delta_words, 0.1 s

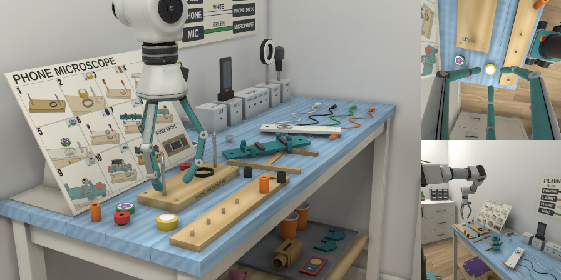R -84 321 870, 1 100 0, 62 0 -78, 52, tips 0 -33 199, 28 16 199, -28 16 199. Base. Camera 412, -1 28 96, 100 3 0

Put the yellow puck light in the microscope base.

R left 3 down 29 near 4 ccw 1 open 4t500499500i502501500m498501500 B500500500
